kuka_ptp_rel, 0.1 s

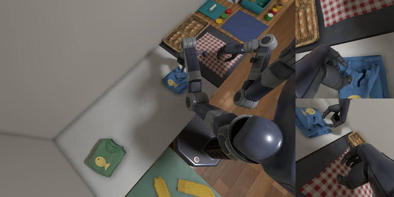R joints 93 -14 -32 126 39 -104 -70, 311 -301 117, 13 5 -99, 93 35 14, 32, tips 15 24 124, 21 70 125, 4 70 125, -13 71 122, -28 73 109. L joints -33 48 -9 53 11 -92 -25, 466 -102 69, -20 43 -88, -36 80 48, 13, tips 15 -27 124, 16 -67 125, 6 -43 75, -10 -40 66, -21 -39 60. Torso joints 653. Base. Camera 247 420 930, 27 -23 -94, -72 -69 -4

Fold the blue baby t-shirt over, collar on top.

R: GRIP(32.1)
L: PTP_REL {A1 -0.45, A2 0.89, A3 -0.67, A4 -1.78, A5 0.06, A6 -0.25, A7 -1.77}
L: GRIP(13.2)
